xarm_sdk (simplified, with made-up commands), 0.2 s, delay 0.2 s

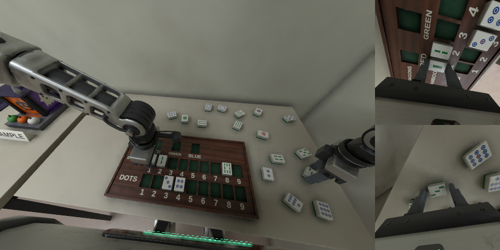R 295 -392 25, 0 0 -100, -75 67 0, 56. L 294 147 36, 1 9 -100, -100 5 0, 39. Base. Head 5 50. Camera 117 6 443, 64 6 -77, 9 -100 0
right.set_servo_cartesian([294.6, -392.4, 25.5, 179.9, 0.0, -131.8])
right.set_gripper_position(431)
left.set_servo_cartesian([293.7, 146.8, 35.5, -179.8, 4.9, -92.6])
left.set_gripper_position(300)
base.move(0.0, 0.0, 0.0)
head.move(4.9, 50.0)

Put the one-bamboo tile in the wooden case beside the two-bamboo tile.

right.set_servo_cartesian([294.5, -392.3, 24.4, 179.9, 0.0, -131.8])
right.set_gripper_position(230)
left.set_servo_cartesian([293.6, 147.8, 33.5, -179.8, 5.0, -92.6])
left.set_gripper_position(431)
base.move(-0.1, 0.0, 0.0)
head.move(4.9, 49.9)
